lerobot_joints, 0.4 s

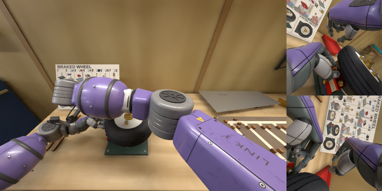R joints 114 -20 -86 63 30 -94 17, 577 164 963, 40 -66 -64, 75 63 -18, 8, tips 15 31 124, 15 63 125, 7 43 74, -10 41 66. L joints 44 53 -21 97 130 -48 6, 489 158 908, -21 -96 -18, -98 21 6, 8, tips 15 -30 124, 15 -64 125, 6 -43 74, -10 -40 66. Torso joints 374. Base. Head 0 34. Camera 191 0 1271, 83 0 -56, 0 -100 0
{"right_j1.pos": 114.2, "right_j2.pos": -19.6, "right_j3.pos": -85.6, "right_j4.pos": 62.6, "right_j5.pos": 30.0, "right_j6.pos": -93.7, "right_j7.pos": 16.7, "right_grip.pos": 8, "right_thumb_x.pos": 14.7, "right_thumb_y.pos": 30.5, "right_thumb_z.pos": 124.3, "right_index_x.pos": 15.4, "right_index_y.pos": 62.8, "right_index_z.pos": 125.5, "right_middle_x.pos": 6.7, "right_middle_y.pos": 43.3, "right_middle_z.pos": 74.2, "right_ring_x.pos": -10.2, "right_ring_y.pos": 40.5, "right_ring_z.pos": 66.0, "left_j1.pos": 43.8, "left_j2.pos": 53.3, "left_j3.pos": -21.5, "left_j4.pos": 96.8, "left_j5.pos": 130.0, "left_j6.pos": -47.6, "left_j7.pos": 6.2, "left_grip.pos": 8, "left_thumb_x.pos": 15.0, "left_thumb_y.pos": -30.3, "left_thumb_z.pos": 124.0, "left_index_x.pos": 15.2, "left_index_y.pos": -63.6, "left_index_z.pos": 125.4, "left_middle_x.pos": 6.4, "left_middle_y.pos": -43.2, "left_middle_z.pos": 74.0, "left_ring_x.pos": -9.8, "left_ring_y.pos": -40.3, "left_ring_z.pos": 65.7, "t1.pos": 374.1, "forward.pos": 0.0, "left.pos": 0.0, "turn_left.pos": 0.0, "pan.pos": 0.1, "tilt.pos": 34.4}

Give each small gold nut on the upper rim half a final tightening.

{"right_j1.pos": 114.2, "right_j2.pos": -19.6, "right_j3.pos": -85.6, "right_j4.pos": 62.5, "right_j5.pos": 30.1, "right_j6.pos": -93.7, "right_j7.pos": 16.6, "right_grip.pos": 8, "right_thumb_x.pos": 14.9, "right_thumb_y.pos": 30.7, "right_thumb_z.pos": 124.4, "right_index_x.pos": 15.3, "right_index_y.pos": 62.6, "right_index_z.pos": 125.5, "right_middle_x.pos": 6.6, "right_middle_y.pos": 43.4, "right_middle_z.pos": 74.0, "right_ring_x.pos": -10.2, "right_ring_y.pos": 40.7, "right_ring_z.pos": 65.5, "left_j1.pos": 28.8, "left_j2.pos": 62.1, "left_j3.pos": -20.9, "left_j4.pos": 115.9, "left_j5.pos": 123.5, "left_j6.pos": -11.1, "left_j7.pos": 16.7, "left_grip.pos": 9, "left_thumb_x.pos": 15.1, "left_thumb_y.pos": -30.7, "left_thumb_z.pos": 124.0, "left_index_x.pos": 15.3, "left_index_y.pos": -63.6, "left_index_z.pos": 125.1, "left_middle_x.pos": 6.2, "left_middle_y.pos": -43.3, "left_middle_z.pos": 73.8, "left_ring_x.pos": -9.8, "left_ring_y.pos": -40.3, "left_ring_z.pos": 65.8, "t1.pos": 374.0, "forward.pos": 0.0, "left.pos": 0.0, "turn_left.pos": 0.0, "pan.pos": 0.0, "tilt.pos": 34.4}
